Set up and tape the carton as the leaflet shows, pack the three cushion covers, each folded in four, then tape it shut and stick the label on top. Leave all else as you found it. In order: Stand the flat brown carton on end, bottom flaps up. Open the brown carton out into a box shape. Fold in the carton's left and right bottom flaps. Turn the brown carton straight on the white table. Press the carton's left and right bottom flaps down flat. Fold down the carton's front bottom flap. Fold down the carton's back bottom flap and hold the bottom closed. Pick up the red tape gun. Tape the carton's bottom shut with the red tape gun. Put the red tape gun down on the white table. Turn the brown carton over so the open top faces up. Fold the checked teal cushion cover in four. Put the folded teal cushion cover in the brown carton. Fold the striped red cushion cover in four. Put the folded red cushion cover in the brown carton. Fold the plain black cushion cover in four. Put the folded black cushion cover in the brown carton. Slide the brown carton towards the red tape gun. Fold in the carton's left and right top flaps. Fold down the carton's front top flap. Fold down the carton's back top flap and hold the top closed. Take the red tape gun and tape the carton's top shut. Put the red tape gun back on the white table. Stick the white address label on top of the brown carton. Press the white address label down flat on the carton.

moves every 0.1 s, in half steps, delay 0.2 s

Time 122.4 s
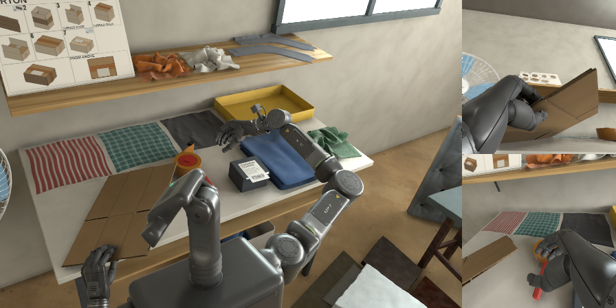C537 R513696524440571463448500585041t515519625i521575625m504575625r488575622l472578609e604685464 L438732434518500598542590492003t516464624i522447626m505447625r488447622l473448609e383724341

L482476503494512481500
L483476505494512481500
L481476506494512481500
L481476506494512481500
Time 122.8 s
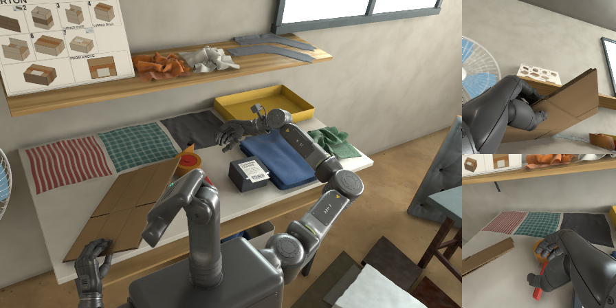C537 R513696524440571463448500585041t515519625i521575625m504575625r488575622l472578609e604685464 L435728434526500597552585486003t516464624i522447626m505447625r488447622l473448609e381720339

L479478506492512481500
L477478508492512481500
L477478508492512481500
L477478508492512481500
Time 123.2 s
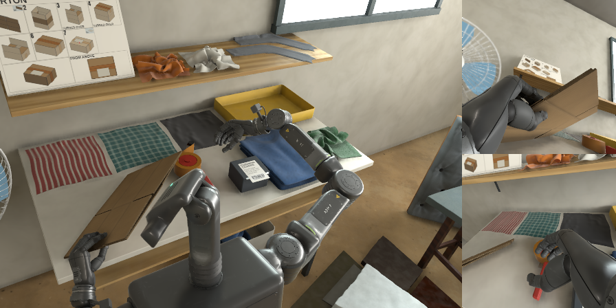C537 R513696524440571463448500585041t515519625i521575625m504575625r488575622l472578609e604685464 L432723436534501594561576477003t516464624i522447626m505447625r488447622l473448609e380715335

L475478511492512481500
L476480513492512481500e494470489
L476482513491512481500
L476484513491512481500
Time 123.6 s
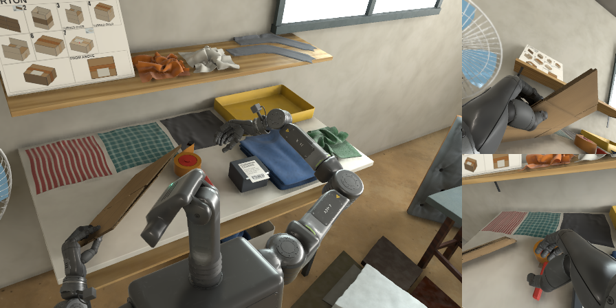C537 R513696524440571463448500585041t515519625i521575625m504575625r488575622l472578609e604685464 L426719439544501590569564466003t516464624i522447626m505447625r488447621l473448609e378708331

L476486513491510481500
L476486514491510481500t505462480r501504498l500501500
L476488514491510481500
L476488514489510482500
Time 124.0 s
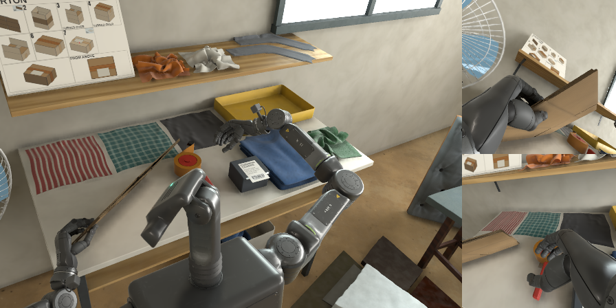C537 R513696524440571463448500585041t515519625i521575625m504575625r488575622l472578609e604685464 L421716442551500586573552456003t516464624i522447626m505447625r488447621l473448609e378704329

L478488514489510482500
L479488516489510482500
L479490516489510482500
L477492516487508482500
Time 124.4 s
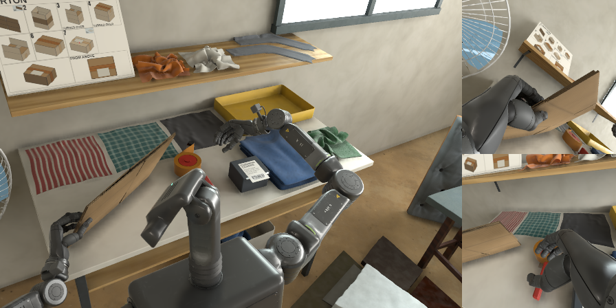C537 R513696524440571463448500585041t515519625i521575625m504575625r488575622l472578609e604685464 L417713445557500582575541448003t516465624i522447626m505447625r488446621l473448609e378702328

L479492516487508482500
L479494518487508482500
L479494518485510482500
L481494518485510482500
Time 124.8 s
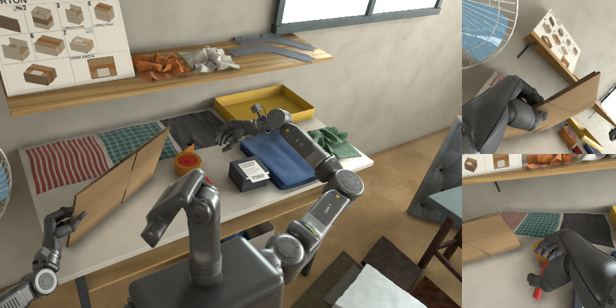C537 R513696524440571463448500585041t515519625i521575625m504575625r488575622l472578609e604685464 L413712449562500579576526441003t516465624i522448626m505447625r488446621l473448609e377699327

L481496518485508482500t505462479i497521490r500503499
L483496517485508484500
L484498515487506486500
L490500512490504490500i499520491r500504498
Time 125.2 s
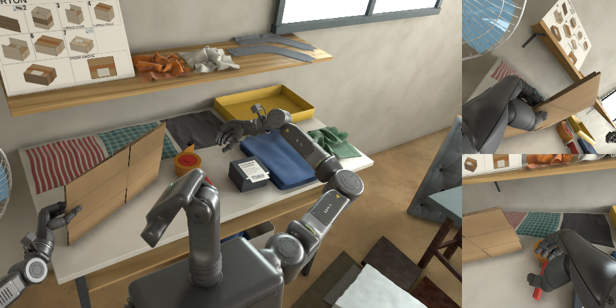C537 R513696524440571463448500585041t515519625i521575625m504575625r488575622l472578609e604685464 L408710454567500574574508433003t515465624i521448626m505447625r488446622l473448609e377698329

hold
hold
L504500497498502500500
hold
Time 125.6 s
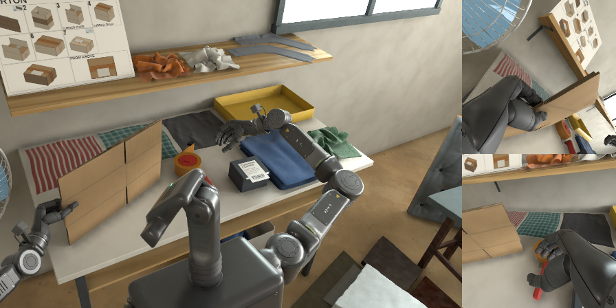C537 R513696524440571463448500585041t515519625i521575625m504575625r488575622l472578609e604685464 L405710456568499573573500432003t515465624i519447626m505447625r487446621l472448609e377698330

hold
R492502499499498504500t500498500i500502500m500502500r500502500l500501500 L500500500500504500500
R482508503495498507500t500494500i500505500m500505500r500505500l500505500 L501500504500508500500e499504508
R471516507492496510500 L499498508500510500500e499508508
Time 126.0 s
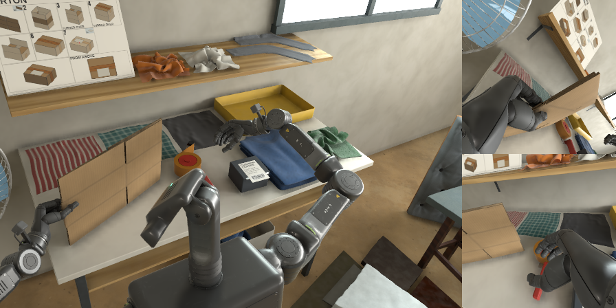C537 R513696524440571463448500585041t515519625i521575625m504575625r488575622l472578609e604685464 L406710456569500573573500431003t515465624i519447626m505447625r487446621l472448609e377697330

R463522511490494514500 L497500509498512500500e500512512
R459524509490494514500 L492500512498512500500e499502514
R459522509490494514500 L494500511498514500500t506461479l499501500e496484521
R459522509491494516500 L498500511500514500500r501503499l500501500e494470525
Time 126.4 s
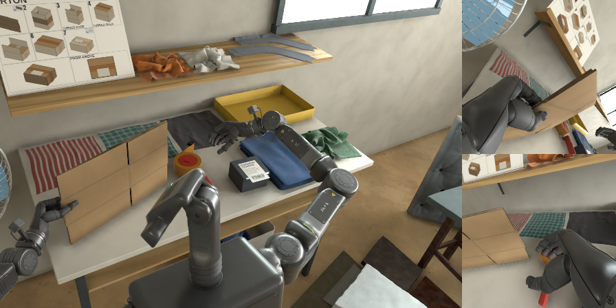C537 R507699526436564457445501584051t515513625i521580625m504580625r488580622l472583609e600687467 L405710457573500568568500427003t515464624i519447626m505447625r487447621l472448609e377699331

R459524509489496516500 L498500511500514500500e495466529
R459524509488496514500 L498500511500514500500
R459522509490494514500 L498500511498514500500
R459522509490494514500e453546521 L498498511498516500500
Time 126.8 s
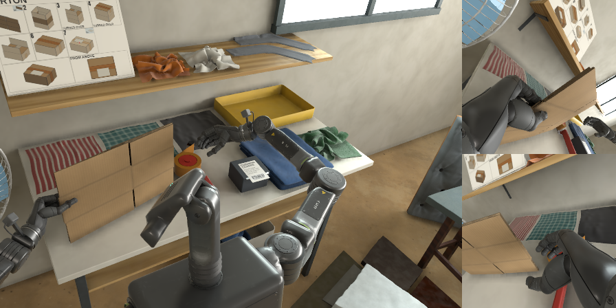C537 R496704528431552449441501581052t515513625i521580625m504580625r488580622l472583609e591691473 L404710460580500560560500420003t515464624i519447626m505447625r488447621l472449609e376693337

R459522509490494514500e448562518 L497498509500516500500
R467520508492496512500e453556512 L499500508500512500500
R478512504494498509500e465540508 L499498504500508500500
R490506500e480522504 L502498500
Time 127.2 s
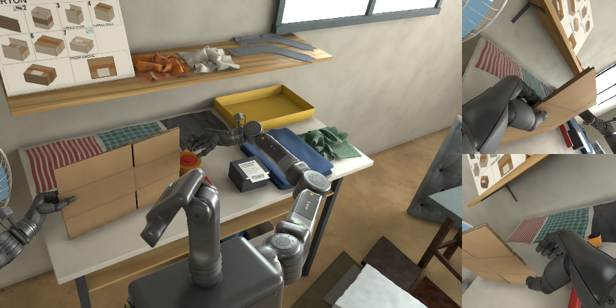C537 R488709530429541443437501578052t515513625i521580625m504580625r488580622l472583609e581702476 L403710462586500552552500414003t515464624i519447626m505447625r488447621l473449609e376689343

Lt505462479i500521490r500502500l500501500
hold
hold
hold
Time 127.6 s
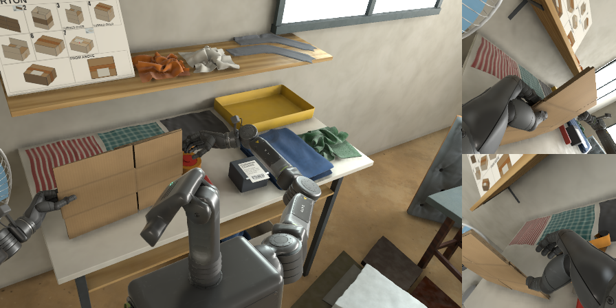C537 R485711531428537441437500577052t515513625i521580625m504580625r488580622l472583609e579705477 L403710463587500550550500413003t516464624i521447626m505447625r488447622l472449609e376689344

Lr500503499l500502499
hold
hold
L502496498
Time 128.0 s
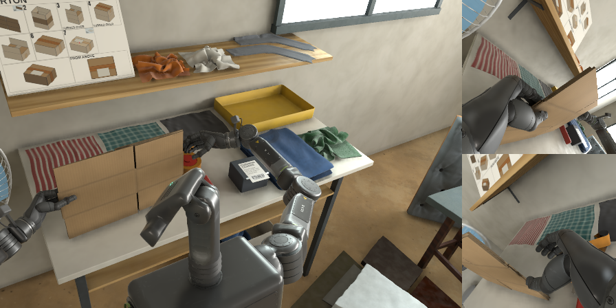C537 R485711531428537441437500578052t515513625i521580625m504580625r488580622l472583609e579705477 L403710463587500550550500413003t516465624i522447626m505447625r488447622l473450609e376688344

hold
hold
R500498488500500502500 L502496498500502500500
R500500478498502502500
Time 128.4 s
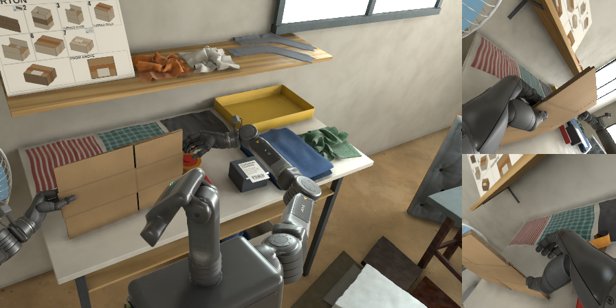C537 R485711531428537441437500578052t515513625i521580625m504580625r488580622l472583609e580705477 L403710463587500550550500413003t516464624i522447626m505447625r488447622l473450609e376688344

R498504468497504505500
R495508460497506505500 Lt503461479m500510495r501503499l501501500
R485512462497504505500 L500498498
R476512468497502505500
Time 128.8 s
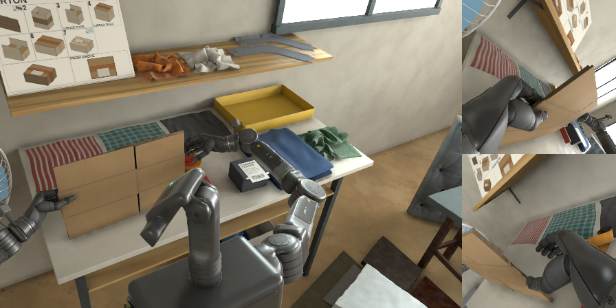C537 R485712525426535443439500579052t515513625i521580625m504580625r488580622l472583609e585706474 L403710463587500549549500413003t516464624i522447626m505447625r488448622l473450609e376688344

R469512473497500507500
R467512475497500507500
R467510474497500505500
R467508474496500503500
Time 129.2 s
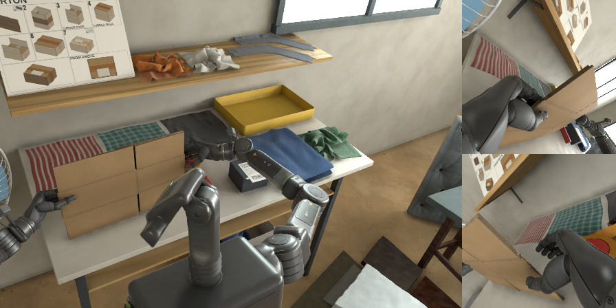C537 R479715520424531443440499580052t515513625i521580625m504580625r488580622l472583609e586709473 L403710463587500549549500413003t516464624i522447626m504447625r488448622l473450609e376688344

R466506472497500505500
R469506473497500505500
R475504476
R483502485e490514500
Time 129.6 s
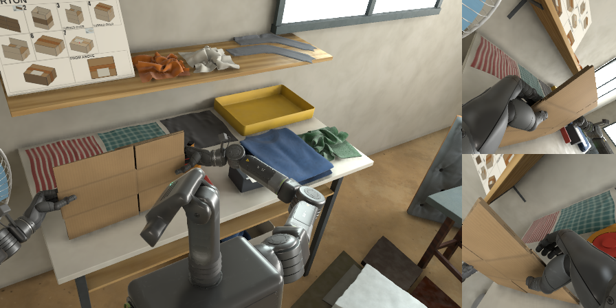C537 R471717514423526442440500580052t515513625i521580625m504580625r488580622l472583609e584712473 L403710463587500549549500413003t516464624i522447626m504447625r488448622l473450609e376688344

R490500492e492512499
hold
hold
hold
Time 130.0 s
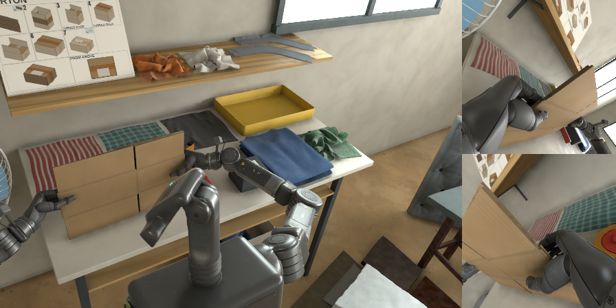C537 R468717512423526442440500580052t515513625i521580625m504580625r488580622l472583609e582714473 L403710463587500549549500413003t516464624i522447626m504447625r488448622l473450609e376688344

L504498499500494500500t501471487i498516493m500507496r500502499
L504498499500490500500t500489497i499505498m500503499r500501500
L504498497500488500500t500501500i499500500m500499500r500499500l500499500
L504496497500488500500i499499500m500498500r500498500l500498500
L504498499500488500500t500501500i500498500m500498500r500497500l500497500
